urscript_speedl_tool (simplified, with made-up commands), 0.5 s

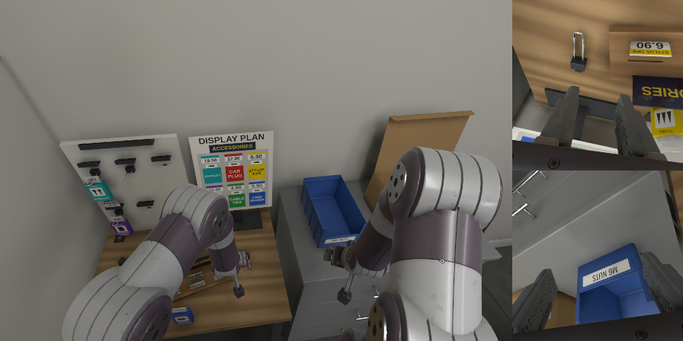R 253 679 353, 13 88 45, -96 0 27, 94. L -74 794 423, 0 86 51, -99 7 -11, 41. Base. Camera 1653, 0 68 73, 100 0 0

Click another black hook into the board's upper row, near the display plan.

right: speedl(in_tool([0.000, -0.001, 0.001, 0.00, 0.00, 0.00]), a=5)
right: rq_move(0)
left: speedl(in_tool([0.061, -0.069, 0.091, -0.16, 0.03, 0.00]), a=5)
left: rq_move(152)
set_base([0.000, 0.000, 0.000])
